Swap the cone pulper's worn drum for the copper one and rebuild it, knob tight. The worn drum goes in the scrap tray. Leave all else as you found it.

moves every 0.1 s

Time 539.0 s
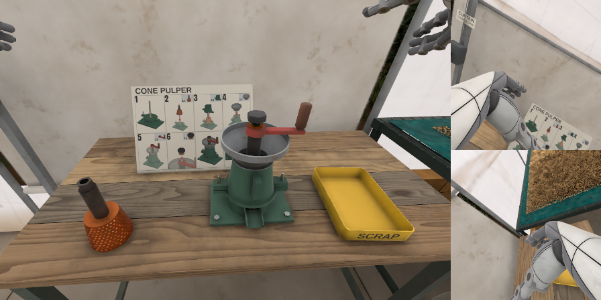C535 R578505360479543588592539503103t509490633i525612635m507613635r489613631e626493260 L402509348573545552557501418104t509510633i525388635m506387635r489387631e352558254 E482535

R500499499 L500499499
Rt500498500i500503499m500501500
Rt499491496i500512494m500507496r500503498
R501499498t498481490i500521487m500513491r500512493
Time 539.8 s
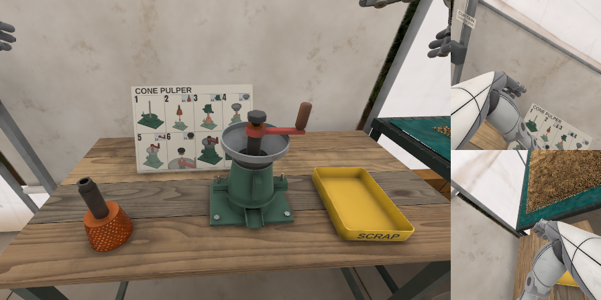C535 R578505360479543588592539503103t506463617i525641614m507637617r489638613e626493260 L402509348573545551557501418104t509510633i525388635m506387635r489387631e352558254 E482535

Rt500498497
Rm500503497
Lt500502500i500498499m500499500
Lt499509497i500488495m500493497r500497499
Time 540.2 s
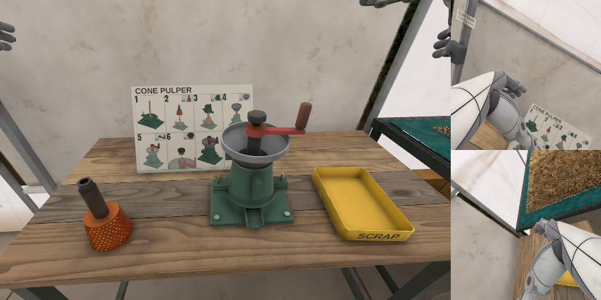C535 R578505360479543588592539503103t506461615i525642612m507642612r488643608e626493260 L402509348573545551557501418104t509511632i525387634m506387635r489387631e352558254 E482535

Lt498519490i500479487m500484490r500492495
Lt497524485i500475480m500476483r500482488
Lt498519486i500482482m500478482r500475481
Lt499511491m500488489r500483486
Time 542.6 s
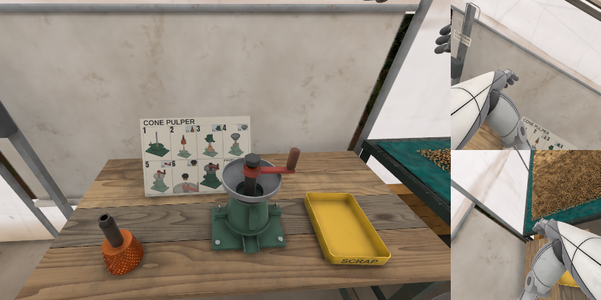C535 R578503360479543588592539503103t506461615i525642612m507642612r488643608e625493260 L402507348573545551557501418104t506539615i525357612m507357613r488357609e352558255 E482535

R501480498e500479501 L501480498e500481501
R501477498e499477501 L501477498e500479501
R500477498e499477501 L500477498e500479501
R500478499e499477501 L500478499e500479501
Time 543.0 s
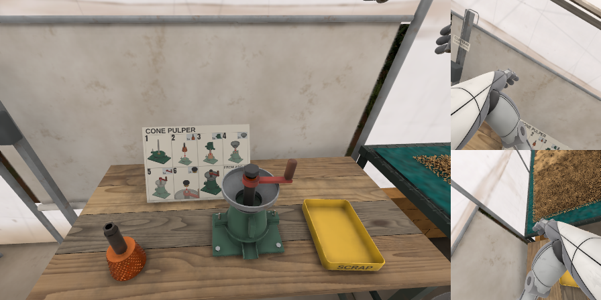C535 R578503359479543588592539503103t506461615i525642612m507642612r488643608e625494260 L402507348573545551557501418104t506539615i525357612m507357613r488357609e352558255 E482535

R500480499e499478502 L500480499e500481500
R500484499e501480502 L500483499e500483499
R501489498e501485502 L500489498e500489499
R501494498 L500495498
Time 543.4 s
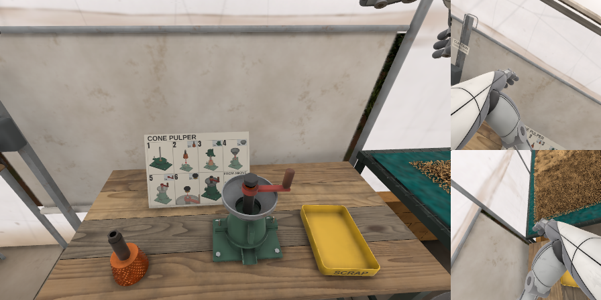C535 R578505360479543588592539503103t506461615i525642612m507642612r488643608e626493260 L402509348573545552557501418104t506539615i525357612m507357613r488357609e352558254 E482535

hold
hold
hold
hold
hold
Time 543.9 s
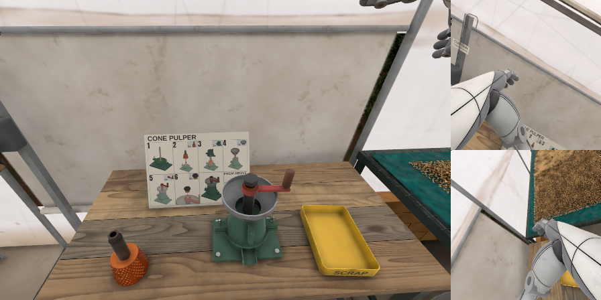C535 R578505360479543588592539503103t506461615i525642612m507642612r488643608e626493260 L402509348573545551557501418104t506539615i525357612m507357613r488357609e352558254 E482535

B497494500
B491484500
B484472500
B478461500
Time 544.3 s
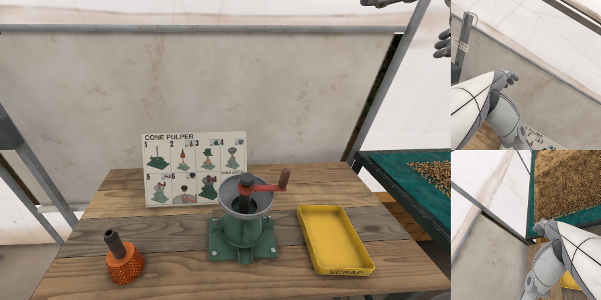C535 R579504359479543588592538503103t506461615i525642612m507642612r488643608e629493259 L402510348573545551557500418104t506539615i525357612m507357613r488357609e354558254 E482535

B474452500
B470446500
B468443499
B468442499
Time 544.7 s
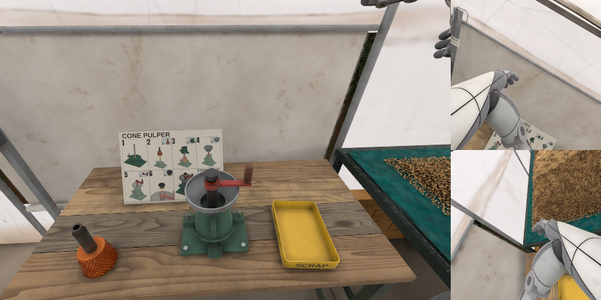C535 R578505359479543588592539503103t506461615i525642612m507642612r488643608e626493260 L402509348573545551557501418104t506539615i525357612m507357613r488357609e351558254 E482535

B469444500
B472449500
B475456500
B481466500
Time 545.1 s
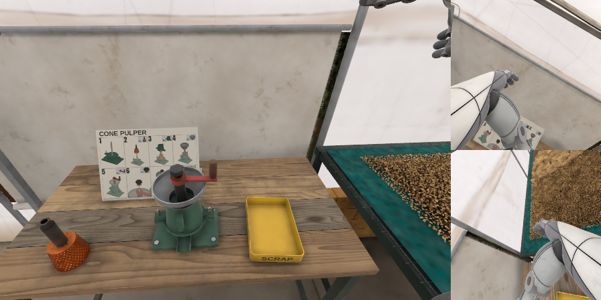C535 R578505360479543588592539503103t506461615i525642612m507642612r488643608e625493260 L402508348573545552557501418104t506539615i525357612m507357613r488357609e350558254 E482535

B487476500
B494487500
hold
hold
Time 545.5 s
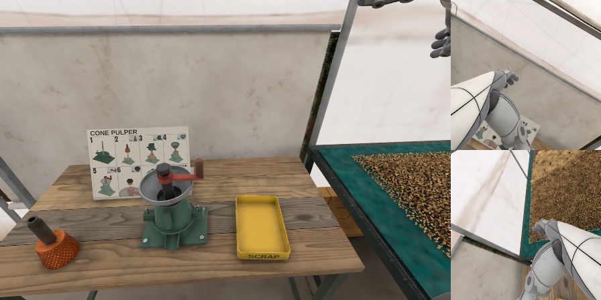C535 R577505360479543588592539503103t506461615i525642612m507642612r488643608e624492260 L401509348573545552558501418104t506539615i525357612m507357613r488357609e350559254 E482535

hold
hold
hold
hold
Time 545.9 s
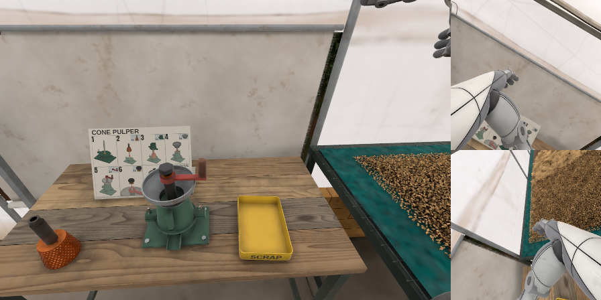C535 R578504359479543588592539503103t506461615i525642612m507642612r488643608e626493260 L402509348573545551557501418104t506539615i525357612m507357613r488357609e352558254 E482535

L501499499
hold
hold
hold
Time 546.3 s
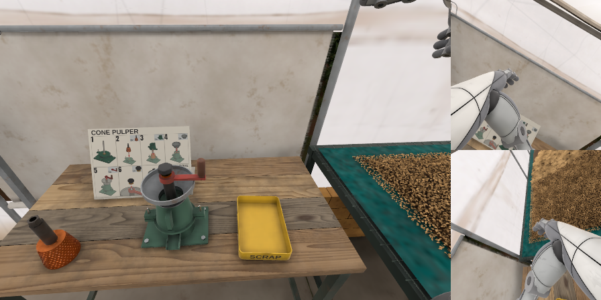C535 R578505360479543588592539503103t506461615i525642612m507642612r488643608e626493260 L402509348573545551557501418104t506539615i525357612m507357613r488357609e352558254 E482535

E503500
E517501
E534502
E542503
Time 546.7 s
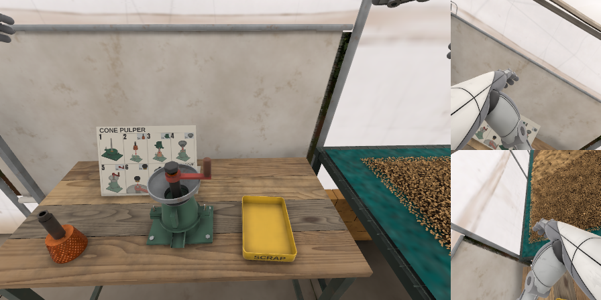C535 R585504355484543589592539498103t506461615i525642612m507642612r488643608e627493253 L408509353576545548553501415104t506539615i525357612m507357613r488357609e353558262 E485535

E532502
hold
hold
hold
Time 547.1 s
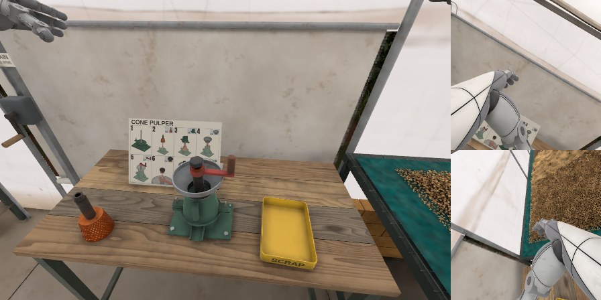C536 R598504345493543590591539488103t506461615i525642612m507642612r488643608e630493239 L423509362580545539543501410104t506539615i525357612m507357613r488357609e358558278 E491536

hold
hold
hold
L497506498501501504500t500499501i500503503m500503502r500502502
L493514497503501508500t501495503i500507506m500506505r500506506
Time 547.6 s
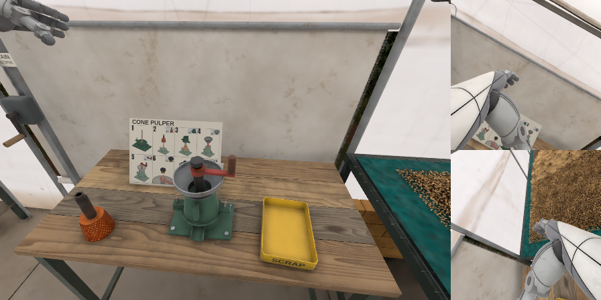C536 R599504345494543590591539488103t506461615i525642612m507642612r488643608e629493239 L422510362579548539543503410104t506539615i525359614m507359614r489358610e358558277 E491536

L489522496504502512500t501492507i500510508m500509508r500509508
L486527495505502516500t501489509i500511509m500510509r500511509
L485529495505502518500t501488508i500511509m500511509r500511509
L485531496505502518500t501489506i500511509m500511509r500511509
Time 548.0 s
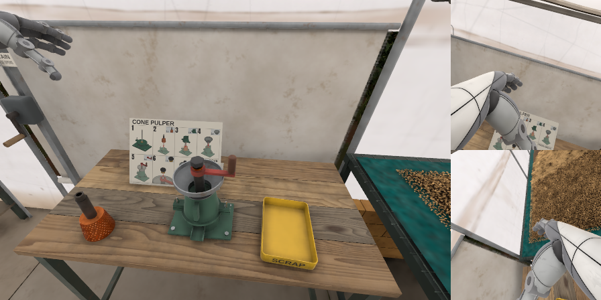C536 R599504345493543590591539488103t506461615i525642612m507642612r488643608e630493239 L416522361568562541538519409104t507526625i525372625m507371625r489371621e354562270 E491536

L486530496505503518500t501491504i500511508m500511508r500511508
L486531496505503518500i500511507m500511507r500511507
L486530496505503518500i500511506m500511506r500511506
L486531496505502518500t500498500i500511504m500511504r500511504
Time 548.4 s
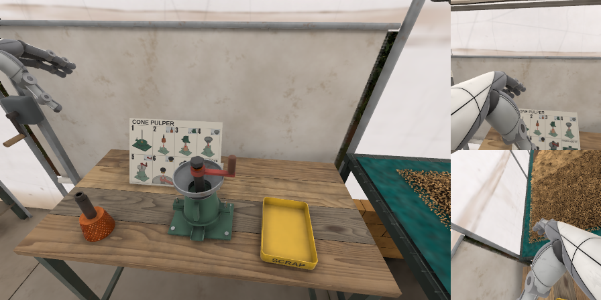C536 R599504345493543590591539488103t506461615i525642612m507642612r488643608e630493239 L409536360551574543527534410104t508518629i525386634m506385634r489385631e351567262 E491536

L487530495505502518500t500497501i500511502m500511502r500511502
L487530495505503518500t501493504i500509501m500511501r500511500
L487531495505503518500t501491504i500509500m500510500r500510500
L487532496505502518500t501490503i500509500m500510500r500510500
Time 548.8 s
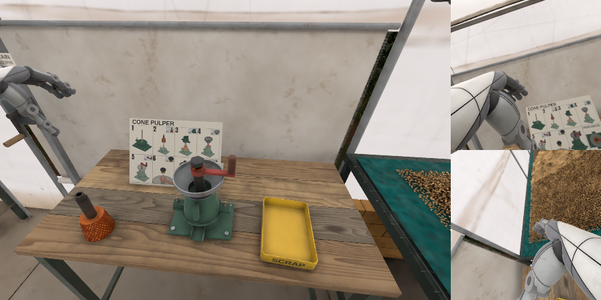C536 R599504345493543590591539488103t506461615i525642612m507642612r488643608e630493239 L403550359533582548513546412094t509510633i525399635m506399635r489399631e349572253 E491536

L487532496505502518500t502489502i500505500m500505500r500505500
L486532496505503517500t501492501i500505500m500505500r500504500
L486531495505503517500t501492500r500502500
L488528495505502515500t501491500i500503500m500503500r500502500
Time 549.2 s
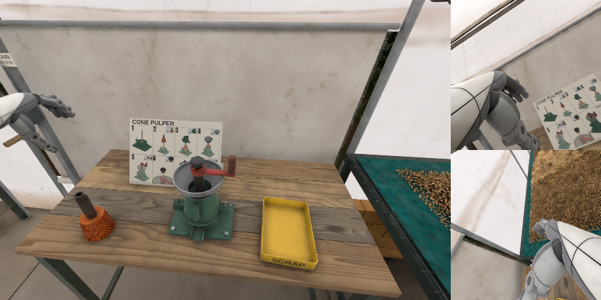C536 R599504345493543590591539488103t506461615i525642612m507642612r488643608e630493239 L396563358514584553497554416077t511498634i525406635m506405635r489405631e348577244 E491536

L491521496504501512500t500497500i500503500
L494515498502501508500t500483500i499511500m500506499
L497507499t500499500i500499500m500501500
L500502499500500501500t500497500i500499500
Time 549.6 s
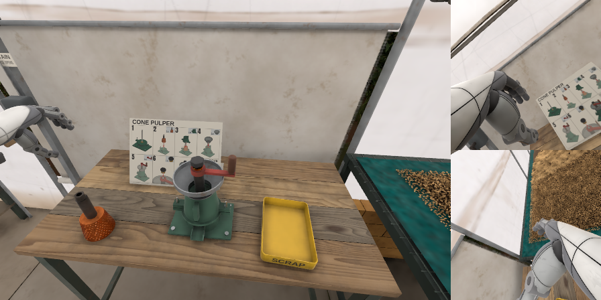C536 R599504345494543590591539488103t506461615i525642612m507642612r488643608e630493239 L394569357506583555491556417064t512489634i524410636m506409635r489405631e348581240 E491536

Lt499504500i501494500m500497501
hold
Lm500499500
hold
L500499498
L500498498
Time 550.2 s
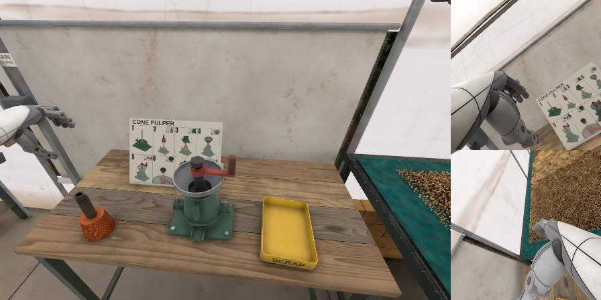C536 R599504345494543590591539488103t506461615i525642612m507642612r488643608e630493239 L394568357506583555491556417069t512492634i525406636m506406635r489405631e348581240 E491536

hold
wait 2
R501500499
R502503499500500503500
R505508501499501507500
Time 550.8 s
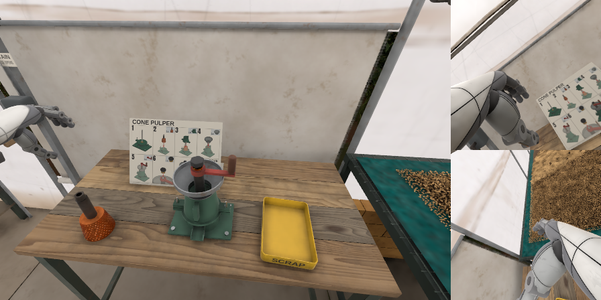C536 R599505345493543590591540488103t506461615i525642612m507642612r488643608e630494240 L394568357506583555491556417069t512492634i525406636m506406635r489405631e348581240 E491536

R509514503498502512500e508510507
R511520506497503517500e511514509
R511526508495504521500
R509533511493505525500
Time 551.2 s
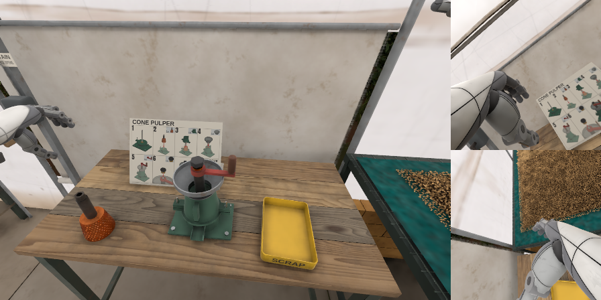C536 R602513348487544589579559482103t506461615i525642612m507642612r488643608e635500243 L394568357506583555491556417069t512492634i525406636m506406635r489405631e348581240 E491536

R505539514492506529500
R499545517490506532500e518535529
R491548520487505534500e516539537
R481551522483505535500e513541545
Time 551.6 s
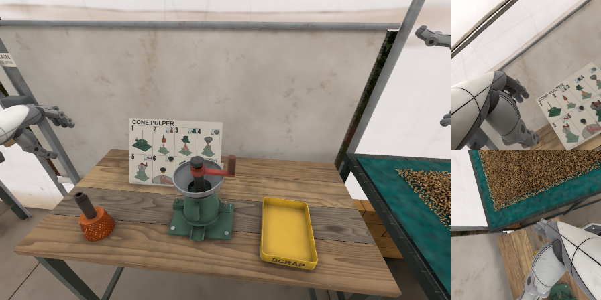C536 R601531355473548583544583466103t506461615i525642612m507642612r489643608e642513254 L394568357506583555491556417069t512492634i525406636m506406635r489405631e347580240 E491536

R470553524480505535500e508542552
R457552525477505533500e501541558
R445548525475504531500e492537563
R434545523472504527500e483532566
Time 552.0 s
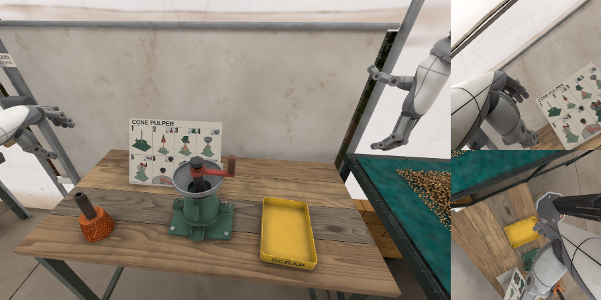C536 R586551364456554572504581441103t506461615i525642612m507642612r489643608e643530277 L394568357506583555491556417069t512492634i525406636m506406635r489405631e347581240 E491536

R426541519469503523500e474527568
R419535515468502518500e463520571
R415531511467502513500e455512568
R414527506467502506500e446503565
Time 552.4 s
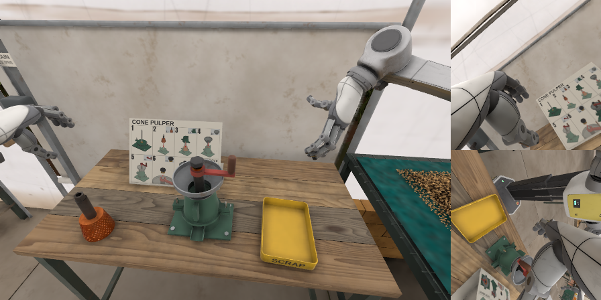C536 R555568371441566546480544412103t506461615i525642612m507642612r489643608e629538305 L394568357506583555491556417069t512492634i525406636m506406635r489405631e347580239 E491536

R416522502469503500500e440497559
R419518499472504495500e435491552
R424516496475504491500e432486544
R431513494479505487500e430480536
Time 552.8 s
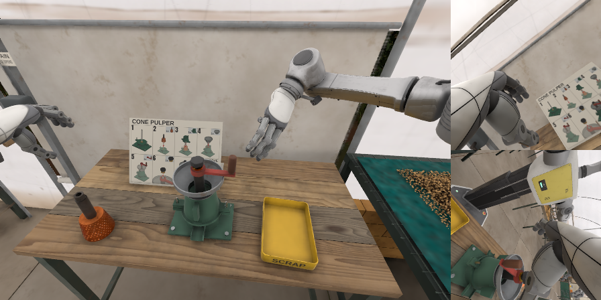C536 R517579370446583512475498403103t506461615i525642612m507642612r489643608e603534326 L394568356506583555491556417069t512492634i525406636m506406635r489405631e348580239 E491536

R439510494483507485500e430477528
R446507495487508483500e431476520
R453504496491508482500e433475513
R459501497494508483500e438475506
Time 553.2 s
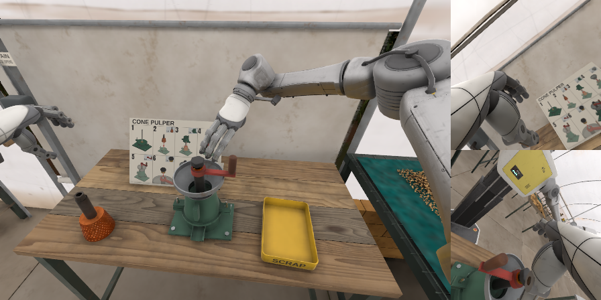C536 R495583368469595497463485408103t506461615i525642612m507642612r489643608e575524335 L394568356506583555491556417069t512492634i525406636m506406635r489405631e348580239 E491536

R466499499497509484500e443477501
R472497500500509486500e450480498
R477495501501508487500e455483495
R482494501502507489500e461487495
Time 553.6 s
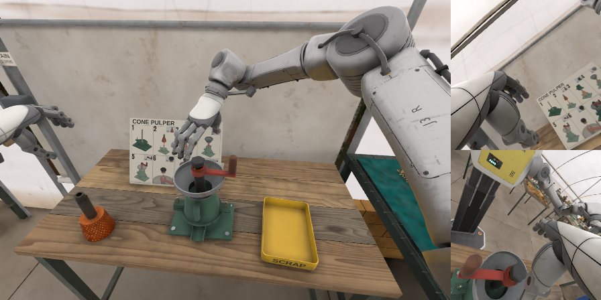C536 R482583369490599496449492414103t506461615i525642612m507642612r489643608e555514334 L394568356506583555491556417069t512492634i525406636m506406635r489405631e348580239 E491536

R486494501503505492500e469490495
R490495501503504494500e476493496
R494496500502503496500e483497497
R497497499501502498500
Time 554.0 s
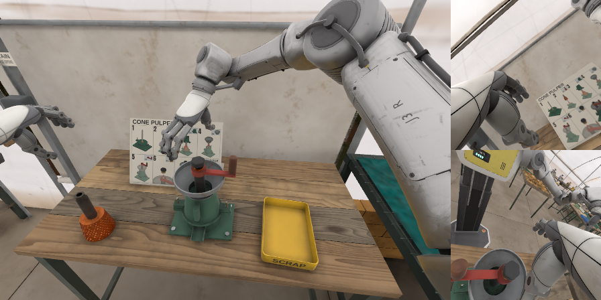C536 R478581370499600499444499417103t506461615i525642612m507642612r489643608e545510332 L394568356506583555491556417069t512492634i525406636m506406635r489405631e348580239 E491536

hold
hold
hold
hold
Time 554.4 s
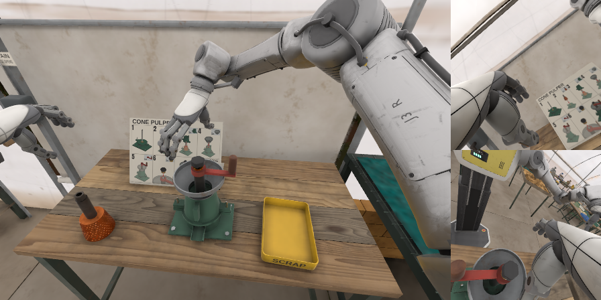C536 R477581370500600500443500418103t506461615i525642612m507642612r489643608e545510331 L394568356506583555491556417069t512492634i525406636m506406635r489405631e348580239 E491536

hold
R503499498
R504499497
hold
hold
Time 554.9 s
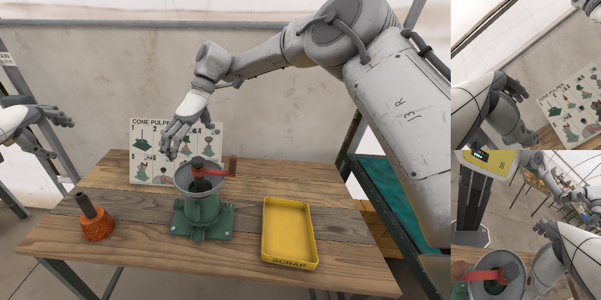C536 R478581369500600500443500418103t506461615i525642612m507642612r489643608e545509331 L394568356506583555491556417069t512492634i525406636m506406635r489405631e348580239 E491536

hold
R501501499t500501500i500499501m500500501
R501510498500501500500t500504503i500496504m500497504r500496504
R502520498500502500500t501507506i500492507m500493507r500493507e505518508
R502526498500502500500t501509508i500490509m500490509r500490509e508525511
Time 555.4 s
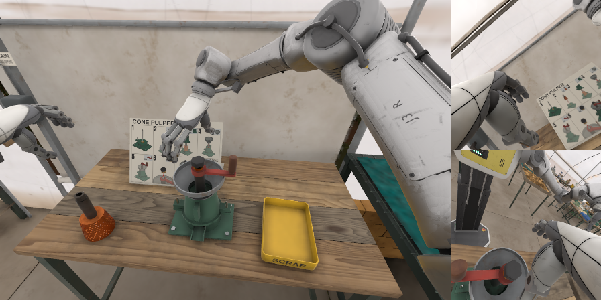C536 R478585369500600500442500418103t506465618i525638616m507639616r489640612e547512333 L394568356506583555491556417069t512492634i525406636m506406635r489405631e348580239 E491536

R502527499500502500500t501512508i500489509m500489509r500489509e508528511
R502523498500502500500t501511506i500489509m500489509r500489509e506524509
R501517498500502501500t501510504i500489508m500489508r500489508e505520507
R501508498i500489508m500489508r500489508e502513504
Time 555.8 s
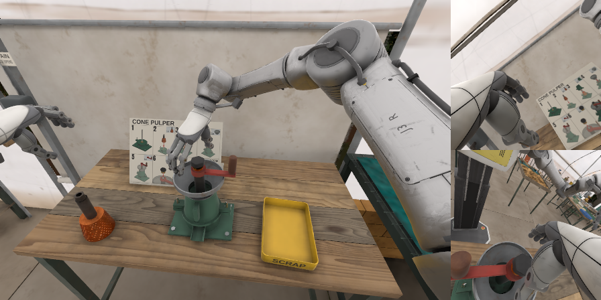C536 R478595369500600500440500420103t507478627i525625628m507625628r489626624e550520336 L394568356506583555491556417069t512492634i525406636m506406635r489405631e348580239 E491536

Ri500489507m500489507r500489507e500508502
Rt500502500i500489505m500489505r500489505
Rt500503501i500488503m500489503r500489503
Rt501507504i500489501m500489501r500489501
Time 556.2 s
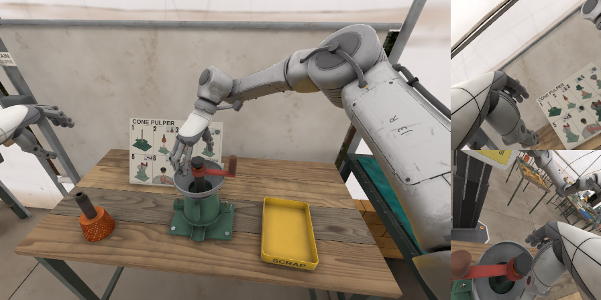C536 R478596369500600500439500420103t508483629i525610635m507611635r489612631e551521336 L394568356506583555491556417069t512492634i525406636m506406635r489405631e348580239 E491536

Rt501509504i500491500m500490500r500490500
Rt501510503i500491500m500490500r500490500
Rt501509502i500491500m500490500r500490500
Rt501507501i500490500m500489500r500489500
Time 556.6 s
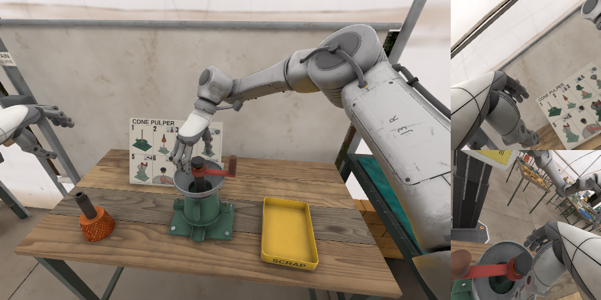C536 R478596369500600500440500420086t510495633i525597635m506598635r489598631e551521336 L394568356506583555491556417069t512492634i525406636m506406635r489405631e348580239 E491536

Rt501507500i500489500m500489500r500489500
Rt501509500i500489500m500489500r500489500
Rt502510500i500489500m500489500r500490500
Rt502511500i500489500m500489500r500489500
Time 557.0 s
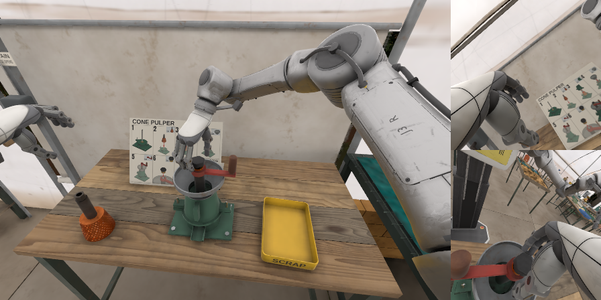C536 R478596369500600500440500420062t511505634i525583635m506584635r489584631e551521336 L394568356506583555491556417069t512492634i525406636m506406635r489405631e348580239 E491536

Rt502511500i500489500m500489500r500489500
Rt502511500i500489500m500489500r500489500
Rt502511500i500495500m500495500r500495500
Rt502511501i500501500m500501500r500496500
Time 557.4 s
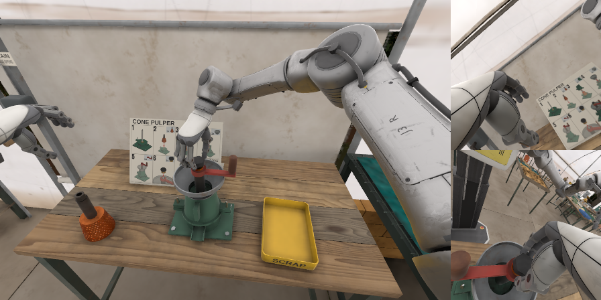C536 R478595369500600500440500420038t513519634i525573636m506574636r489571631e551521336 L394568356506583555491556417069t512492634i525406636m506406635r489405631e348580239 E491536

Rt502511500 L502499499
Rt500506499i499493499m500495499r500496500
Rt501521494i498481495m500488496r500496500
R501500498t503535487i497472490m499483494
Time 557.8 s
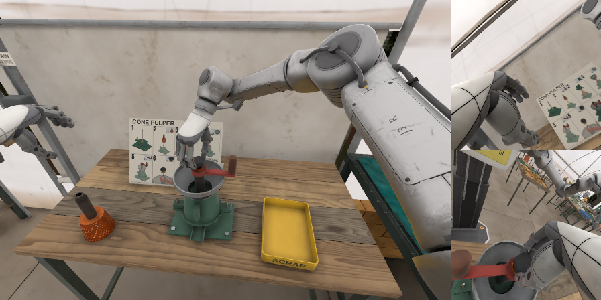C536 R478596369500600500440500420034t514524634i525573636m507574636r489568631e551521336 L394568356506583555491556417069t512492634i525406636m506406635r489405631e348580239 E491536

Rt504541484i497472489m499483494
Rt504543483i497471489m500482494
Rt504542483r500498500
Rt504542483
Rt504540485i497472490m499483494
Rt503536487i498475491m499484494
Rt502533489i498477493m499485495
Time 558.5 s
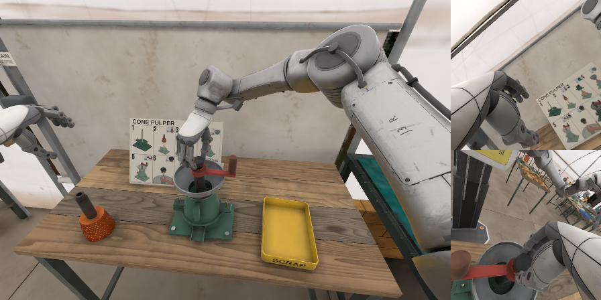C536 R478595369500600500440500420032t514524634i525572636m506573636r489564631e551521337 L394568356506583555491556417069t512492634i525406636m506406635r489405631e348580239 E491536

Rt502530490i498479493m500486495
Rt501527492i497480494
Rt501525493i498481494m500487496
Rt501524493m499488496
Rt501525493
R502500499500496500500t502529491i497480493m499487495
R502500499501479500500t502534489i496477492m500485495
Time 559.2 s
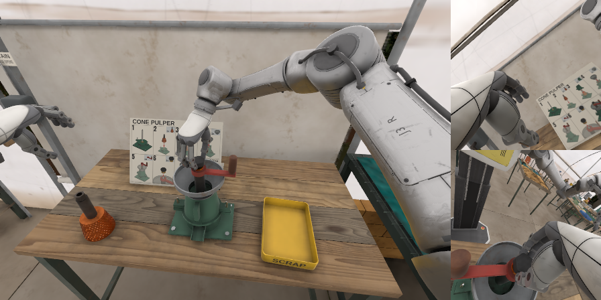C536 R478596369499600500443499418032t514524634i525572636m506573636r489564631e551522337 L394568356506583555491556417069t512492634i525406636m506406635r489405631e348580239 E491536

R502500500501459500500t503536487i497476491m500485494
R501500500500448499500t503538486i497474490m500484494
R501500500500446499500t503538486
R501500499501446499500t503537487
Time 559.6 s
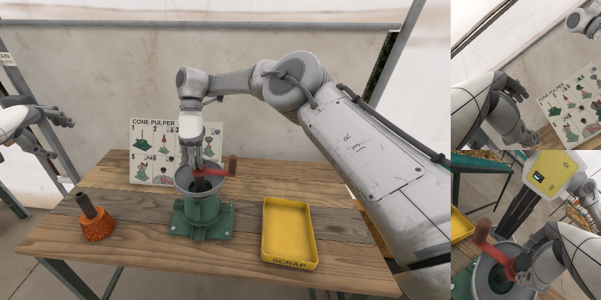C536 R478596369499600499511499401032t514524634i525572636m506573636r489564631e533530336 L394568357506583555491556417069t512492634i525406636m506406635r489405631e348580240 E491536

R501500499501446499500t502536487
R501500499501446499500t502534488i498476491m500485494e461495485
R500500499501445500500t502532489i498477492m500486495
R500500498501445500500t501531490i498478492
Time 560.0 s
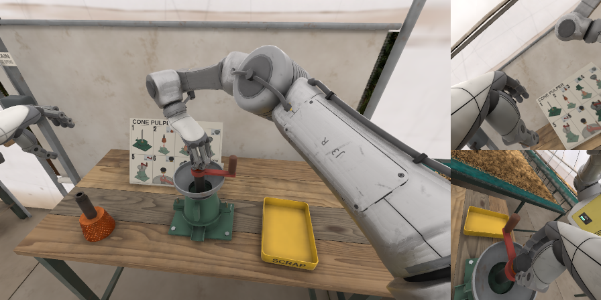C536 R478596369499600500570500429032t514524634i525572636m506573636r489564631e519527331 L394568356506583555491556417069t512492634i525406636m506406635r489405631e348580240 E491536

R500500498501446499500t501530491i497479493m500487495
R500500498501446499500t501529491
R500500498500446500500t501529492i497480494e501464486
R500500497500446500500t501531491i498479493
